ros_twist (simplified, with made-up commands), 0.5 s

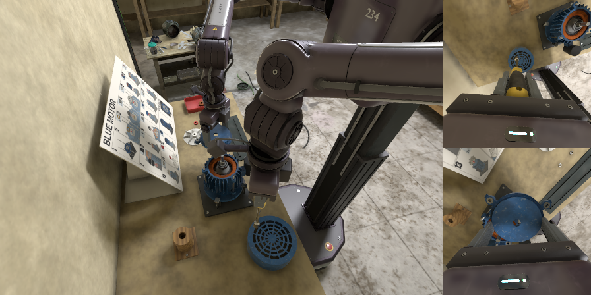R 471 -81 255, 0 0 -100, -72 -70 0, 96. L 448 247 386, -1 -1 -100, -42 -91 1, 32. Base. Camera 577 473 821, -14 -65 -75, -97 25 -3

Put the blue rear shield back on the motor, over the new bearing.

right_twist: {linear: {x: -0.002, y: 0.133, z: 0.021}, angular: {x: 0.00, y: 0.00, z: 0.00}}
right_gripper: {position: 0.086}
left_twist: {linear: {x: 0.000, y: 0.001, z: 0.000}, angular: {x: 0.00, y: 0.00, z: 0.00}}
left_gripper: {position: 0.000}
cmd_vel: {linear: {x: 0.000, y: 0.000}, angular: {z: 0.000}}
